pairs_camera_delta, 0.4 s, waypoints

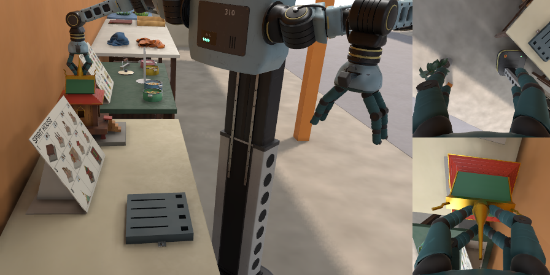R -558 -294 1714, -6 91 40, -95 7 -30, 21, tips 18 -19 131, 19 19 131, -19 6 127, -19 -7 127. L 295 -24 805, -6 91 40, -75 -31 58, 112, tips 19 66 131, 19 -66 131, -19 -66 131, -19 66 131. Base. Camera 1500, 6 -91 -40

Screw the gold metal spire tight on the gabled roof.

R: position x=+19 y=+3 z=-4 rotation rx=-3.3 ry=+53.5 rz=+23.1 grip=-15 thumb thumb_x=+0 thumb_y=+10 thumb_z=-4 index index_x=+0 index_y=-15 index_z=-6 middle middle_x=+0 middle_y=-3 middle_z=-2 ring ring_x=+0 ring_y=+3 ring_z=-2 | L: position x=+0 y=+0 z=+0 rotation rx=+0.0 ry=+0.0 rz=+0.1 | base forward=+0 left=+0 turn_left=+0.0
